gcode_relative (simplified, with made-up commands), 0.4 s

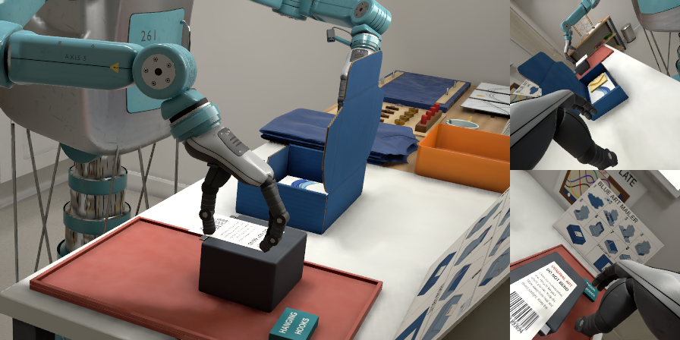R 536 -438 919, 1 1 -100, 100 8 1, 64, tips 15 7 124, 21 86 126, 4 87 125. L 468 240 932, 0 0 -100, -17 98 0, 75, tips 15 -2 124, 21 -91 125, 4 -92 125. Base. Camera 863 -1189 1281, -36 87 -32, 91 41 9

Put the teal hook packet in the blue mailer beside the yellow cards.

T1 G91 G1 X85.8 Y-6.9 Z-6.6 A0.0 B0.0 C0.0 S64.7
T2 G91 G1 X0.0 Y0.0 Z0.0 A0.0 B0.0 C0.0 S74.8
